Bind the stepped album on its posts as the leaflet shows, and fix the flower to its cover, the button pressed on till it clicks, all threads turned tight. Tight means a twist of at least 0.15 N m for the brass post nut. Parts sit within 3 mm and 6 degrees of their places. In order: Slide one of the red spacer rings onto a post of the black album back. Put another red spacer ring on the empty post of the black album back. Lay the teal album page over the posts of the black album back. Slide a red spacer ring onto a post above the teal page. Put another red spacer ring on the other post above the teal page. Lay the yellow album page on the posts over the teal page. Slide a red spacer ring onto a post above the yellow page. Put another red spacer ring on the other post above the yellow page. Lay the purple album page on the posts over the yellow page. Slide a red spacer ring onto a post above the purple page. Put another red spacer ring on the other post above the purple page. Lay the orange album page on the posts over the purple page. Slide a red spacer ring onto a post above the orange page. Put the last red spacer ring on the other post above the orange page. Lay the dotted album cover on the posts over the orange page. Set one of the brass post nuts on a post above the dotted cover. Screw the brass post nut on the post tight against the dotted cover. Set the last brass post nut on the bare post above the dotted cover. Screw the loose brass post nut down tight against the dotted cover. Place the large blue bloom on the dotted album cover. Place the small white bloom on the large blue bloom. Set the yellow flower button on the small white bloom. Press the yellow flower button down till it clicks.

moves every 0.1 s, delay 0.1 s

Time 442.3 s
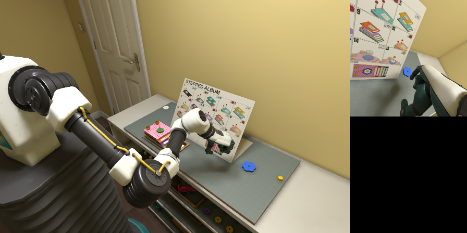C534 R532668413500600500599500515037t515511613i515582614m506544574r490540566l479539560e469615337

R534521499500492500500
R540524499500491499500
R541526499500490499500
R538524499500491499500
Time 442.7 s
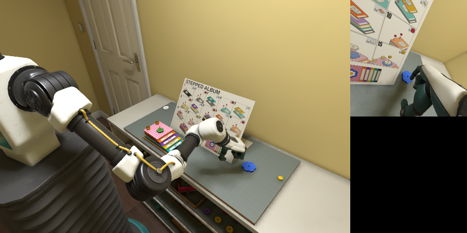C534 R547677412499600500597501526037t515511613i515582614m506544574r490540566l479539560e469619344

R533520499500493499500
R526516499500495499500
R519511499500497499500
R512507499500498499500
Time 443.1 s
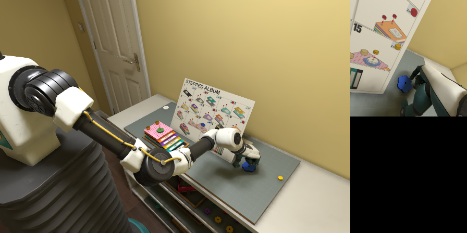C534 R560686411499600500594501535037t515511613i515582614m506544574r490540566l479539560e470622357

R506502500
hold
hold
hold
hold
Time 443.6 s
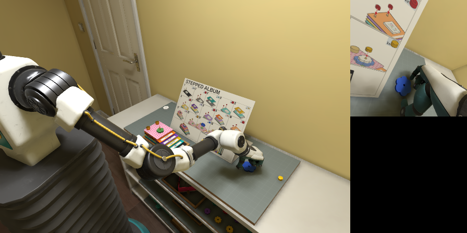C534 R562688411500600500593500536037t515511613i515582614m506544574r490540566l479539560e471623362

R498498500
hold
hold
R498497500
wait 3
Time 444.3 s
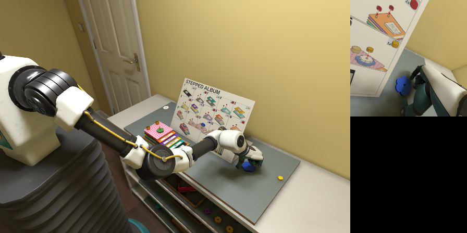C534 R562687411500600500593500536037t515511613i515582614m506544574r490540566l479539560e471623361

R504501504
R507504508
R505509509
R502511505
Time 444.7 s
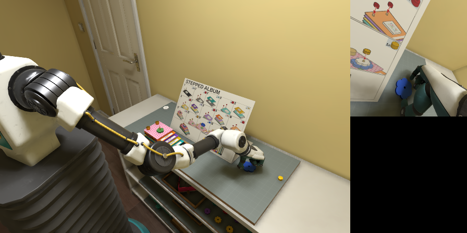C534 R564689413500600500593500536037t515511613i515582614m506544574r490540566l479539560e472623366

R499510501
R498506499
R498502499
hold
